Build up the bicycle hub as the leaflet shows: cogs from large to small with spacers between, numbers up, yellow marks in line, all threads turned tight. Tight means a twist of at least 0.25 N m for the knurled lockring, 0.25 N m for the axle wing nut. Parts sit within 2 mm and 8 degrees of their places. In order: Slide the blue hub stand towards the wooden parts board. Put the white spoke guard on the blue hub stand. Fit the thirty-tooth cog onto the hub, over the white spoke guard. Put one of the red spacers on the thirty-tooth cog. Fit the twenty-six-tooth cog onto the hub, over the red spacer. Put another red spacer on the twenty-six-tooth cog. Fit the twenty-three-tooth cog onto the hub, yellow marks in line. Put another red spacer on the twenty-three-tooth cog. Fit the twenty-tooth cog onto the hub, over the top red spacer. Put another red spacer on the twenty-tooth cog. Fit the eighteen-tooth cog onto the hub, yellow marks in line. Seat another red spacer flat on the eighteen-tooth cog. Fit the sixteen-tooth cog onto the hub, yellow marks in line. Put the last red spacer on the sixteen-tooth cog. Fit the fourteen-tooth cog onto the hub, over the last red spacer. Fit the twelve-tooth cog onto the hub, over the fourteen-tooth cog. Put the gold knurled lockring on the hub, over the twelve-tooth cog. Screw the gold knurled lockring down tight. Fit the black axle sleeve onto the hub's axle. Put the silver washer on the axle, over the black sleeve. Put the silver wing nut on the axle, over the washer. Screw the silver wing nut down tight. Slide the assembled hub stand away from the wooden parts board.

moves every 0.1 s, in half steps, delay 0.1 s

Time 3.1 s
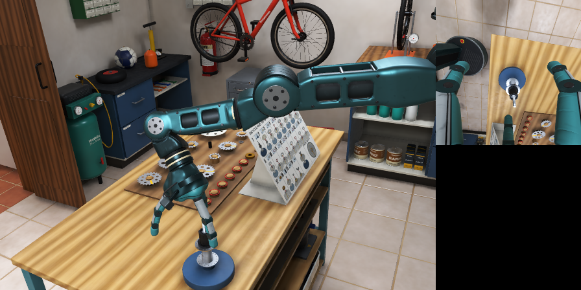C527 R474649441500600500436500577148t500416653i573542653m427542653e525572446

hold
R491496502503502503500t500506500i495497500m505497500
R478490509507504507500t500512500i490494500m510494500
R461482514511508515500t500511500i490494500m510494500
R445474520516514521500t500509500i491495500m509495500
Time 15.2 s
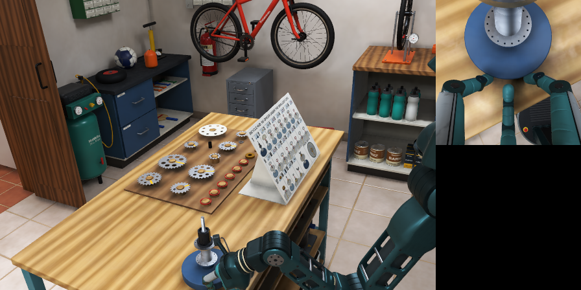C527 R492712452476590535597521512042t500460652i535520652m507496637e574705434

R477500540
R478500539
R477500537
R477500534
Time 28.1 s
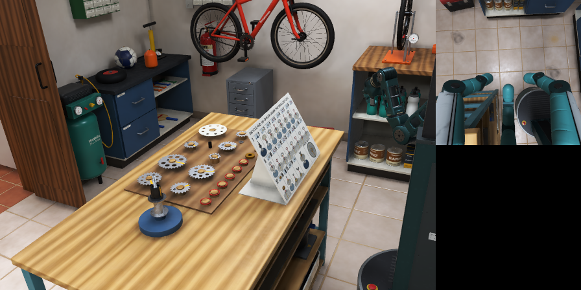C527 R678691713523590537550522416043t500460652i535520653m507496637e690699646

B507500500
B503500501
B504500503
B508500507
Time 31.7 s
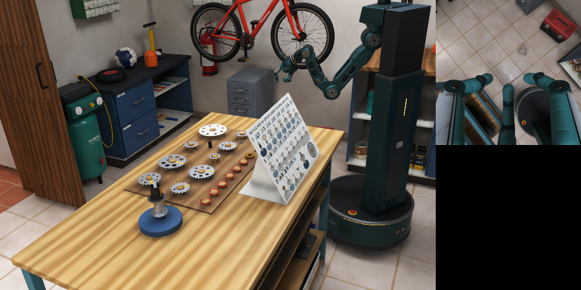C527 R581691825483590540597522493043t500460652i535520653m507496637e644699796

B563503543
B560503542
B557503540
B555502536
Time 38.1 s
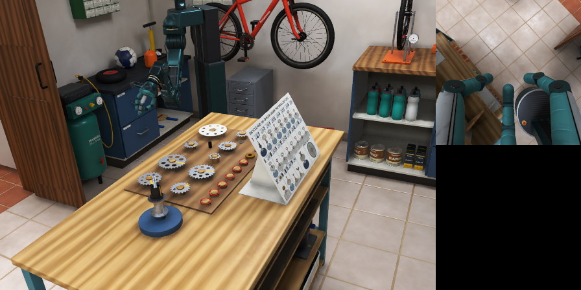C527 R389691738459590485512522597043t500460652i535520653m507496637e421699799

B569503549
B567503547
B566503547
B564503545
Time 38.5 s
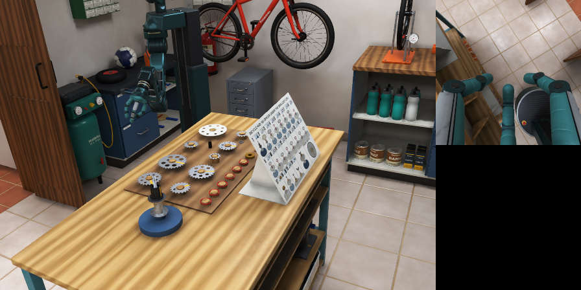C527 R381691712463590478494522597043t500460652i535520653m507496637e403699780

R500500500 B562503544
B559502541
B557502539
B554502538
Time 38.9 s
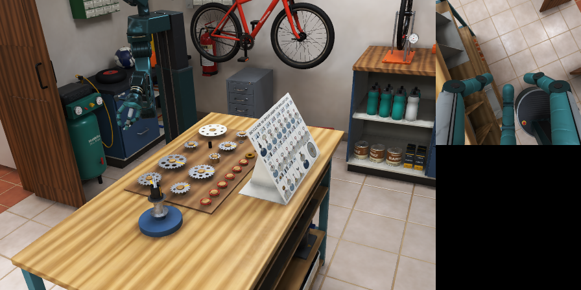C527 R378691691466590473481522596043t500460652i535520653m507496637e391699761

B552502538
B548502534
B546501532
B543501529
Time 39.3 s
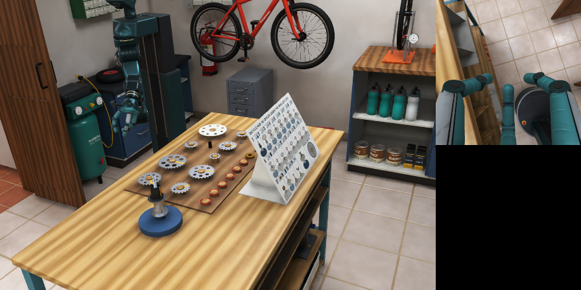C527 R378691673469590469470522593043t500460652i535520653m507496637e383699744

B540501528
B536501526
B532501522
B529500520
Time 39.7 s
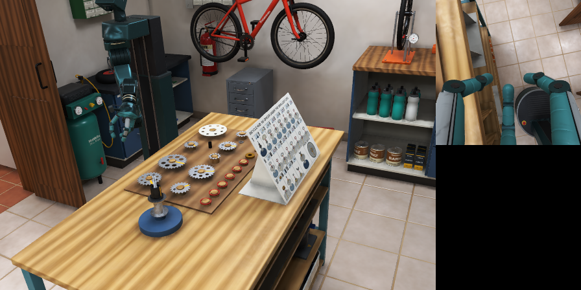C527 R379691660472590466462522590043t500460652i535520653m507496637e377699730

B526500517
R498500501 B522500516
B518500514
B515500511
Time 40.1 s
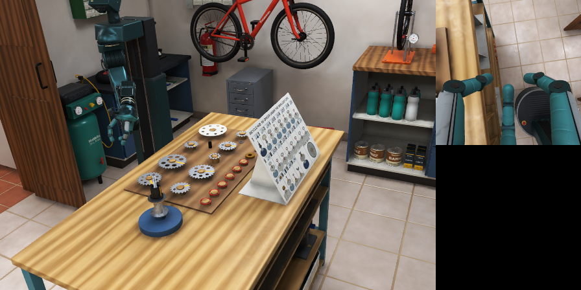C527 R380691652474590465457522588043t500460652i535520653m507496637e375699721

R501498502 B511500509
B507500507
B503500505
hold
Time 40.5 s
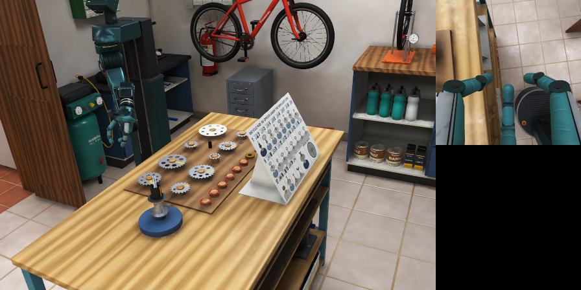C527 R380691648475590465456522587043t500460652i535520653m507496637e373699717

hold
hold
hold
hold
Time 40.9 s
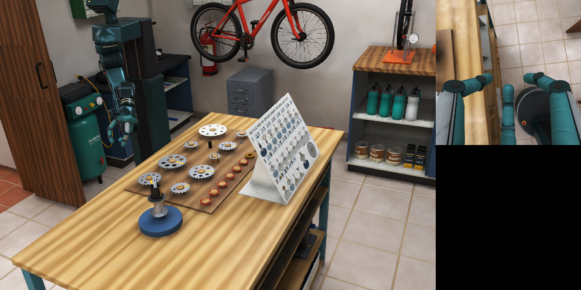C527 R381691648475590464455522587043t500460652i535520653m507496637e373699717

hold
E512500
E537500
E571500
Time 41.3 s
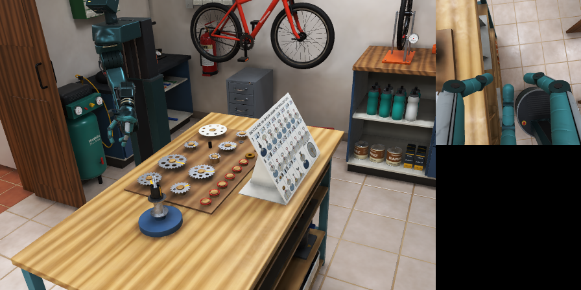C527 R381691648475590464455522587043t500460652i535520653m507496637e374699717

E602500
E620500
E621500
E604500
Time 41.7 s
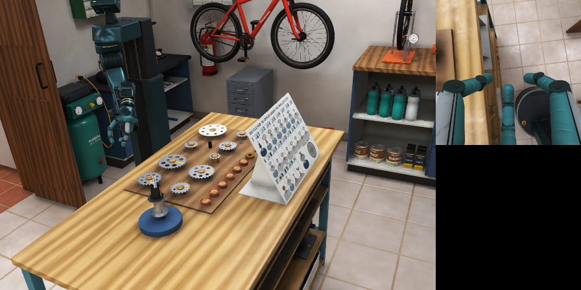C527 R381691648475590464455522587043t500460652i535520653m507496637e374699717

E572500
hold
hold
hold
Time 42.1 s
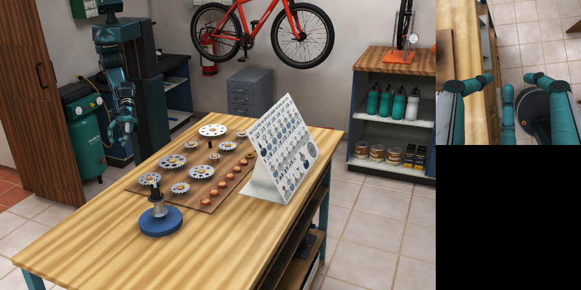C527 R381691648475590464455522587043t500460652i535520653m507496637e374699717

hold
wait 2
R502500501t500503500i496498499m497502502
R515498500502494501500t500500501i500500499m460523515
R535496499504486501500t500494500i505503500m454527515
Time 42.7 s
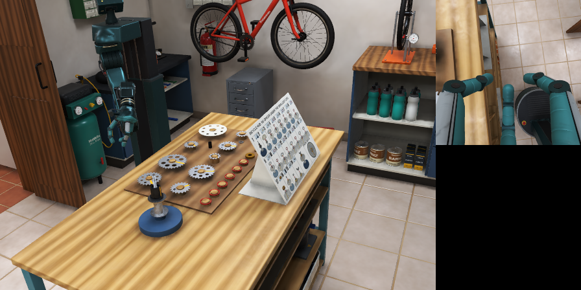C527 R382691648475590464455522587039t500461652i533519652m505497638e374699717

R561498499508476501500t500488500i511507500
R579500502512470503500t500484499i515508500m471517502
R587502505512468503500t500483500i516509500m478513500
R589502510512466503500t500482500i516509500m479512500
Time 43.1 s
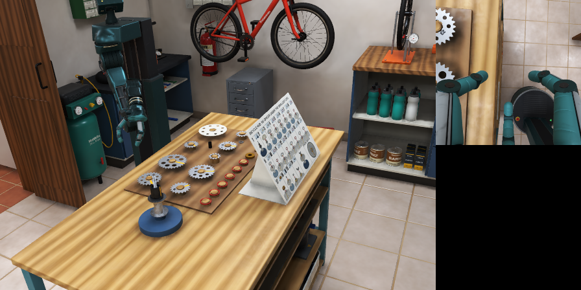C527 R396691649480592466439515578086t500447652i545526653m458524653e378696714

R587502515512466503500t500484500i516509500m482510500
R585500519511466500500t500482500i516509500m483510500
R585502524511466500500t500486501i515509500m485508500
R586502528510466502500
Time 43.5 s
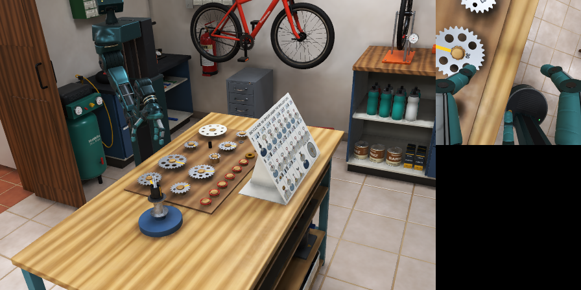C527 R415691652486594470421508561134t500425653i565538653m434538653e386692713

R584502532510466502500t500494500
R583504535513466501500t500495499
R579504538513466501500t500498499
R578504542511466500500
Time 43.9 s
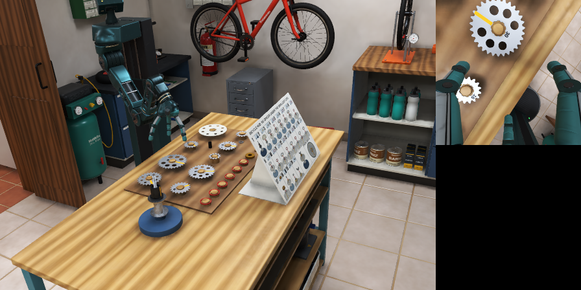C527 R433692659491596475408502539148t500416653i573542653m428542653e394687713

R576504548511466500500
R574504551511466500500
R573504555511466500500
R571504559511466500500
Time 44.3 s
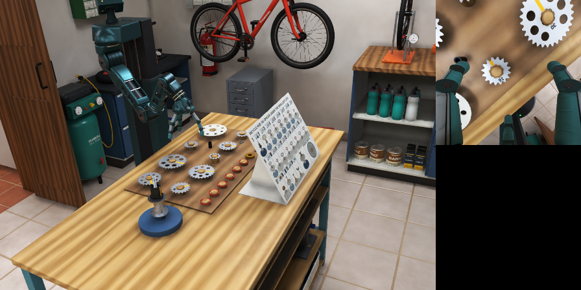C527 R450693670496598481401498515148t500417652i573542653m428542653e401684715

R568504562513466501500
R565504565513466501500
R560504570512466498500
R557504572512466498500
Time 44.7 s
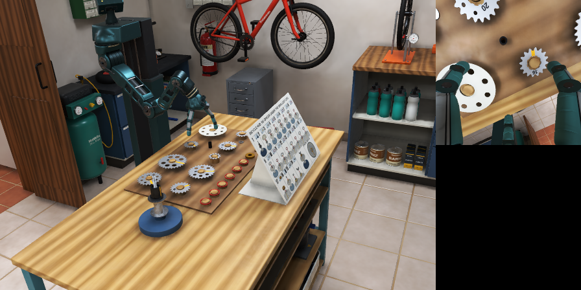C527 R465694684498599489401497489148t500417652i573542653m428542653e408680718

R556504576513466501500
R552502575513468501500
R538504561511474500500
R524506542507482499500
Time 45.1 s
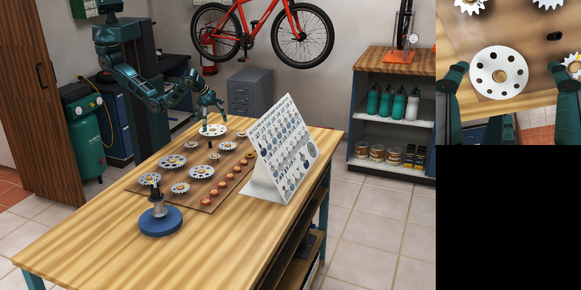C527 R476695700499600497406499465148t500417652i573542653m428542653e414676723

R511512520
R504518506503498499500
R500514500
hold
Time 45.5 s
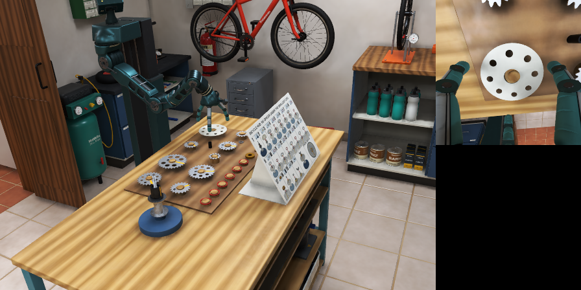C527 R479698704500600500409500459148t500417652i573542653m428542653e415676725

hold
hold
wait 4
R500516489500502500500
R501532481500504500500
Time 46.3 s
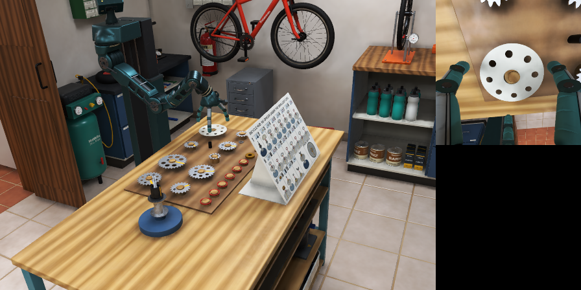C527 R479698704500600500409500459148t500417652i573542653m428542653e415677725

R500536483
R500532489500502500500
R500518496
R500506500
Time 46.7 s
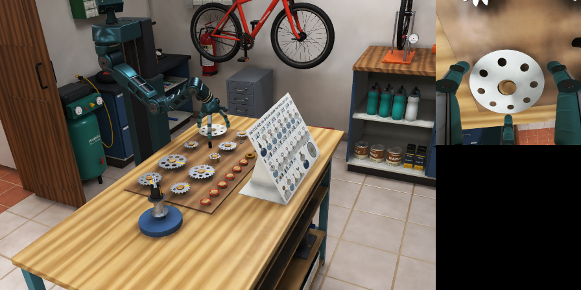C527 R479706701500600500408500461148t500417652i573542653m428542653e413679724

R499500502498500499500
hold
hold
Rt500503500i498499500m502499500
R500500500500498500500t500509500i493496500m507496500
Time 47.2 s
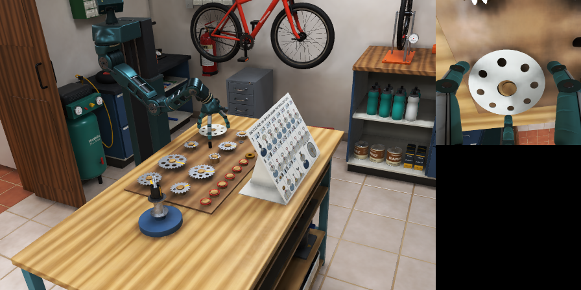C527 R479706701500600500408500461148t500417652i573542653m428542653e413679725

R500500500500496500500t500511500i490495499m509495499
Rt500505500i498499500m502499500
Rt500501501i498499501m502499501
Ri498499502m503498502
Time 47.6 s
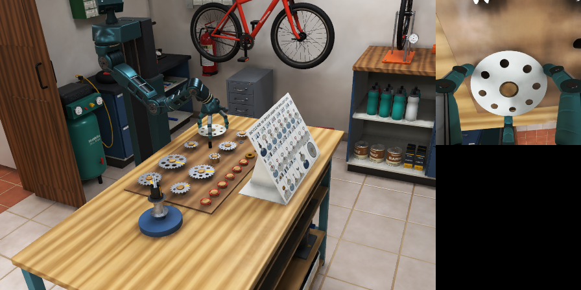C527 R479706701500600500408500460135t500425652i566538653m433539653e413679725

R500498500t500503501i495497501m505497501
hold
hold
hold
hold
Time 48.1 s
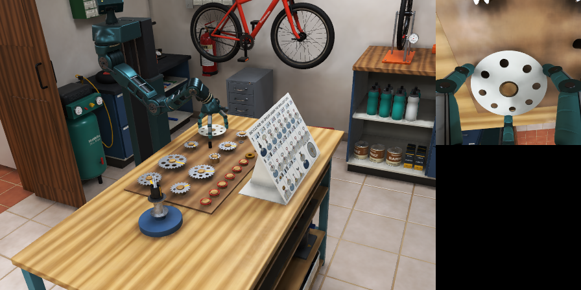C527 R479706701500600500408500460133t500425653i564537653m435538653e413679725

hold
R501498498
R499496497
R499488497
R499478497
R496458488500502500500
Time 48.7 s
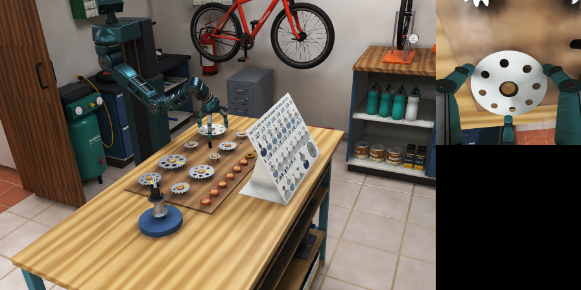C527 R479704700500600500408500460133t500425653i564537653m435538653e413678724

R488444471500506500500
R474452442502514501500
R462468418502520501500
R454476406500522500500
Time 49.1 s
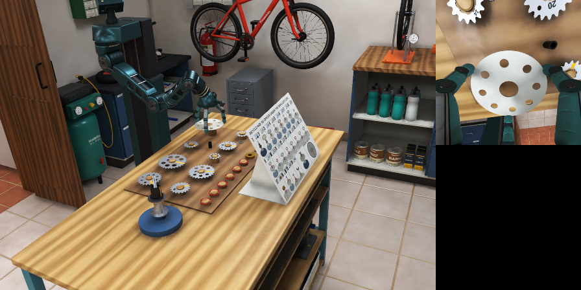C527 R475694691500600500406500467133t500425653i564537653m435538653e414673719

R449478406500522500500
R445476411499522502500
R442476414497522501500
R437476415498522499500m503497501
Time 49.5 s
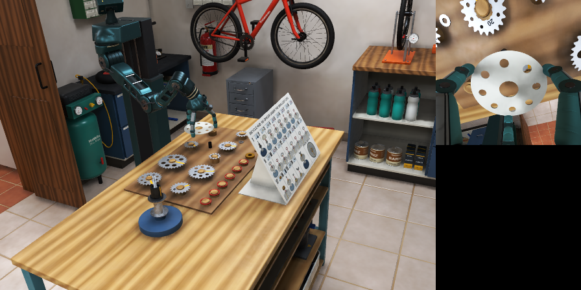C527 R464689672500600500402500483133t500425653i564537653m435538653e409669708

R434478417500522500500
R431476420500520500500
R429478424500520500500i498498501m503497501
R427476425499522502500m503497501
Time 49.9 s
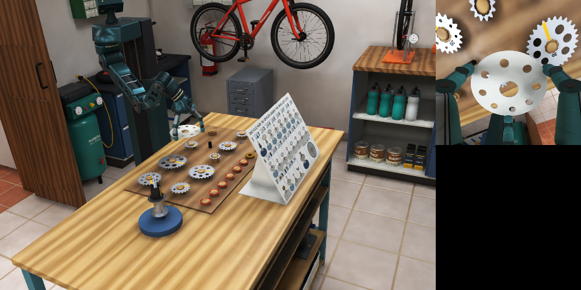C527 R449684654500600500400500498133t500425653i564537653m435538653e401665699

R423478428499522502500m503497501
R420476431498522499500m503497501
R418478437498520499500m503496501
R414476440500520500500m503496501
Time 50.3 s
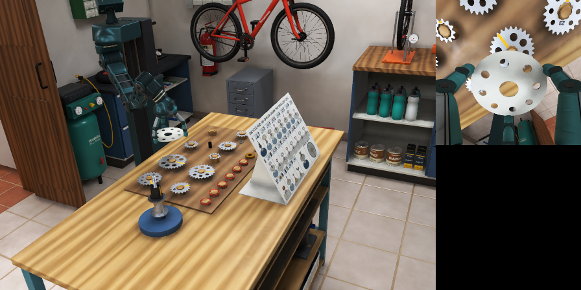C527 R433680638500600500401500515133t500426653i564537654m435538653e392660690

R414478442500522500500m503496501
R410478445499522502500m503496501
R408478450499520502500m503496501
R406478454498520499500m503496501
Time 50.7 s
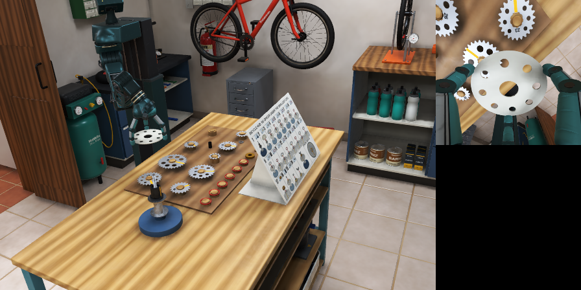C527 R413675626500600500405500530133t500425653i564537654m435538653e381655684

R405478458498522499500m503496501
R407478463499520502500m503496501
R415478466499518502500m503496501
R438486477500512500500i498498500m503496501
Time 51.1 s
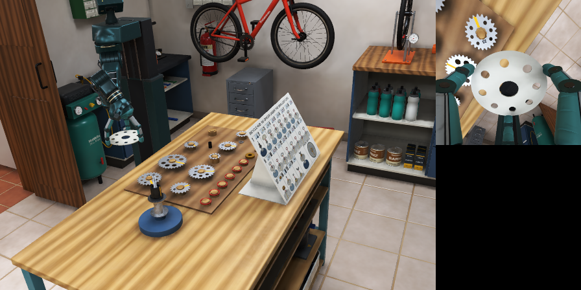C527 R395671618500600500410500543133t500425653i564537654m435538653e370650679

R462492487500508500500m503496501
R483496495m503496501
Rm503496501
Ri498498501m503496501
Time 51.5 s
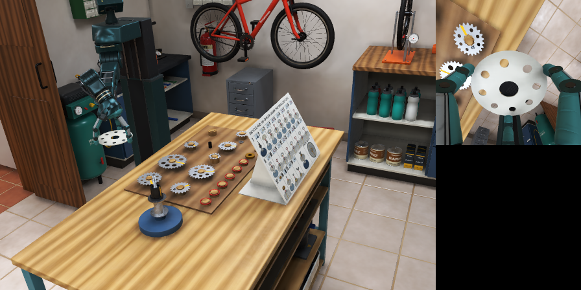C527 R386669615500600500413500549133t500425653i564537653m435538653e364648678

Ri498498501m503496501
Ri498498501m503496501
R500490500m503496501e500490500
R500472500m503496501e500474500
R500460500m503496501e500462500
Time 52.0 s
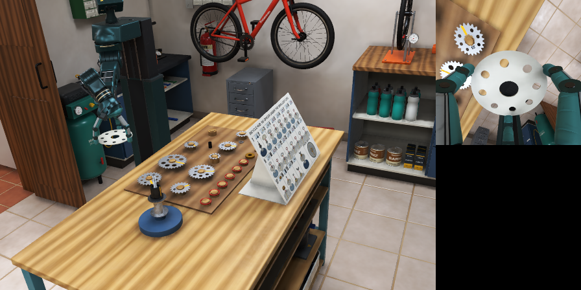C527 R386667614500600500413500549133t500425653i564537653m435538653e364647678

R499462502m503496501e500462500
R500470500m503496501e499470502
Rm503496501
Rm503496501
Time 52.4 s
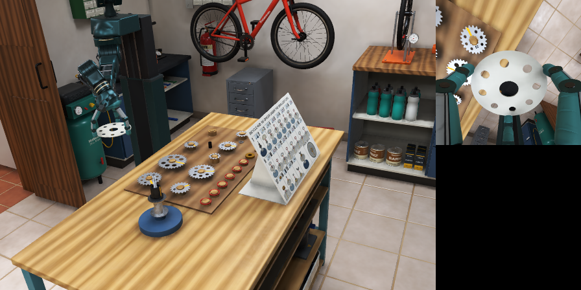C527 R386660615500600500413500549133t500425653i564537653m435538653e364639678

Rm503496501
Rm503496501
Rm503496501
Rm503496501
Ri498498500m503496501 B505500503
Rm503496501 B513500508
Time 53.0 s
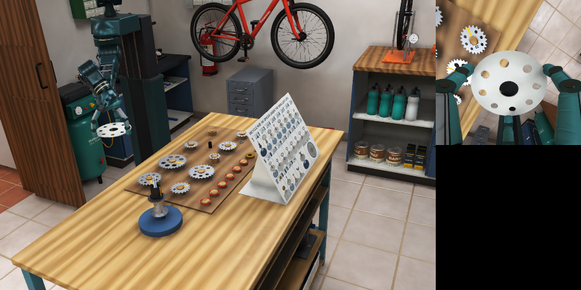C527 R386660614500600500413500549133t500425653i564537653m435538653e364639678

Rm503496501 B522500513
Ri499498501m503496501 B530500519
Ri499498501m503496501 B538501524
R501502498i498498501m503496501 B545501529
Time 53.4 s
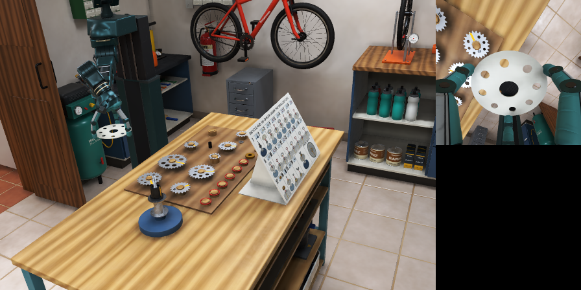C527 R387660608500600499411500546133t500426653i564537653m435538653e363639670

Rm503496501 B551502532
Rm503496501 B557502536
R501500498m503496501 B563502538
Rm503496501 B566502539
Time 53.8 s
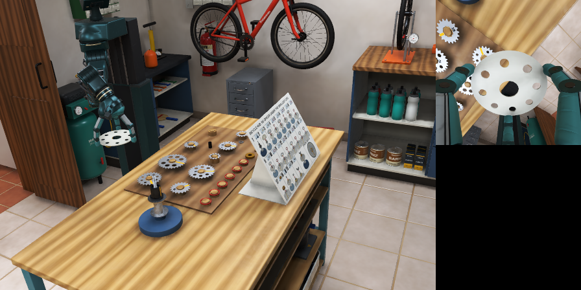C527 R395660592500600500407500537133t500426653i564537653m435538653e364639651

Ri498498500m503496501 B568503543
Ri498498500m503496501 B569503545
Ri498498500m503496501 B570503543
Ri498498501m503496501 B570503542
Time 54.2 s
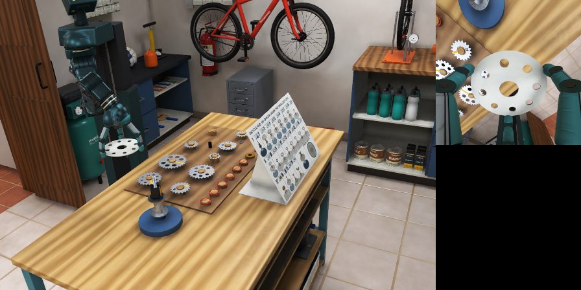C527 R405660571500600500403500525133t500425653i564537653m435538653e368639626

Ri498498501m503496501 B569503542
Ri498498501m503496501 B566503540
Ri498498501m503496501 B562502538
Ri498498501m503496501 B557502535
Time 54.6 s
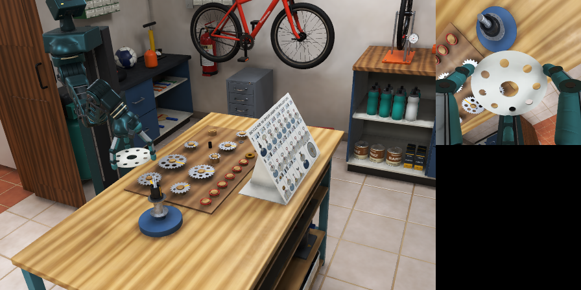C527 R418660551500600500401500512133t500426653i564537653m435538653e374639601

Ri498498501m503496501 B551502532
Ri498498500m503496501 B545502528
Ri498498500m503496501 B538501522
Ri498498500m503496501 B530501517
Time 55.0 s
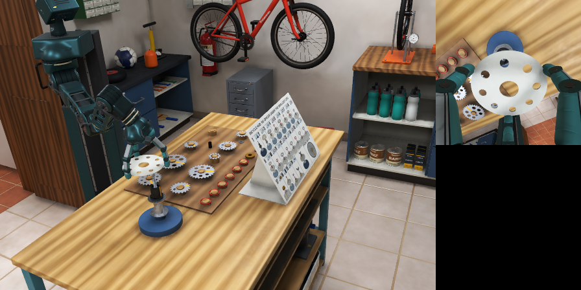C527 R429660538500600500400500503133t500425653i564537654m435538653e381639583

R497498503i499498501m503496501 B522501513
Ri499498501m503496501 B513501508
Ri498497501m503496501
Ri498497500m503496501
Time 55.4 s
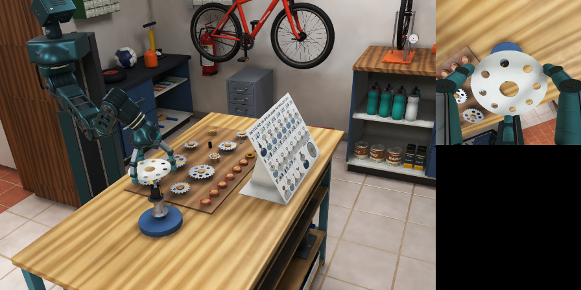C527 R435660531500600500400500498133t500426653i565537653m435538653e384639574

Ri498497500m503496501
Ri499498500m503496501
Ri499498501m503496501
Ri499497501m503496501
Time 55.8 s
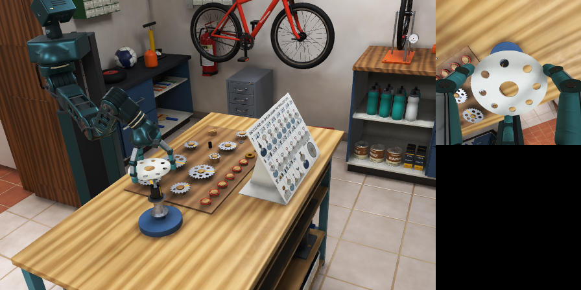C527 R435660531500600500400500498133t500425653i564537653m435538653e384639574

Ri498497501m503496501
Ri498497501m503496501
Ri498497501m503496501
Ri498497501m503496501
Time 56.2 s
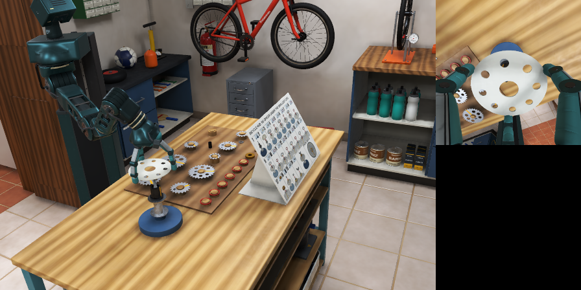C527 R435660531500600500400500498133t500425653i564537653m435538653e384639575

Ri498497500m503496501 B500500500
Ri499497500m503496501
Ri499497500m503496501
Ri499497501m503496501
Ri499497501m503496501
Ri498497501m503496501
Ri498497501m503496501
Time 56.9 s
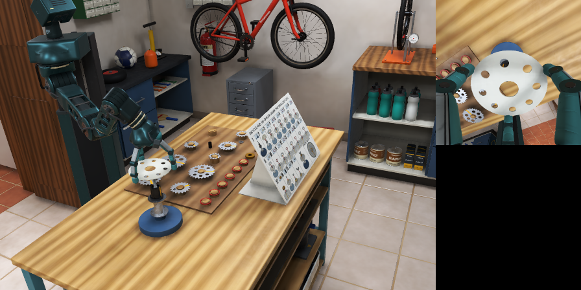C527 R435660531500600500400500498133t500425653i564537653m435538653e385639575

R502500499i498497500m503496501
R508500497i499497500m503496501
R512504496i499497500m503496501
R509524495i499497501m503496501
R503546498499500498500i499497501m503496501
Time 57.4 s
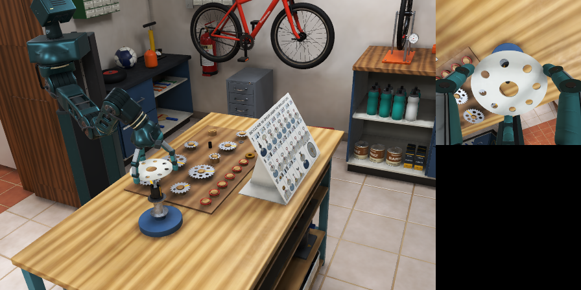C527 R437660531500600500400500498133t500425653i564537653m435538653e385638575

R500554500500498497500i498497501m503496501
R498550501i498497501m503496501
R500542500500500497500i498497501m503496501
R500532500i499497501m503496501
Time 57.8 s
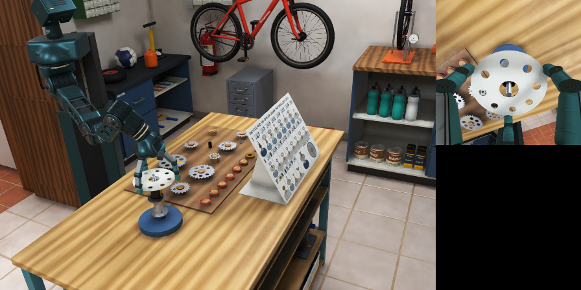C527 R437671530501600500400501497133t500425653i564537653m435538653e384645576

R500520500i499497500m503496501
Ri499497500m503496501
R498502501i499497500m503496501
Ri499497501m503496501
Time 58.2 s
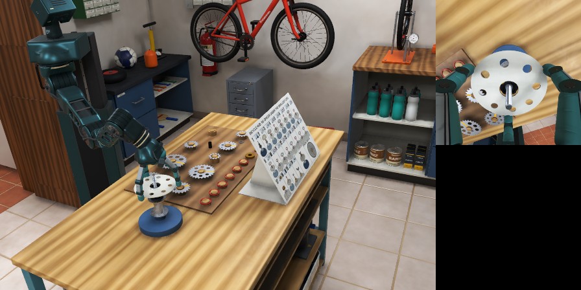C527 R437675530502600500400502497133t500425653i564537653m435538653e383648577

Ri499497501m503496501
Ri498497501m503496501
Ri498497501m503496501
Ri498497500m503496501
Ri499497500m503496501
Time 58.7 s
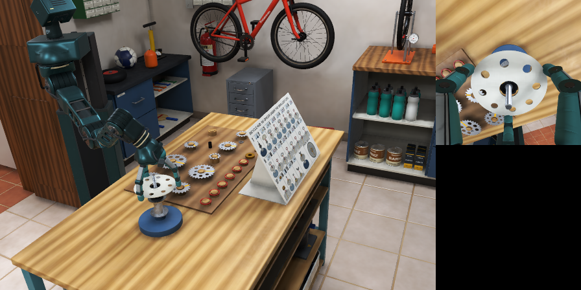C527 R437676531502600500400502497133t500425653i564537654m435538653e383648577

Ri499497500m503496501
Ri499497501m503496501
Ri499497501m503496501
Ri498497501m503496501
R500500500i498497501m503496501
R500502500i498497501m503496501
R500504500i499497500m503496501
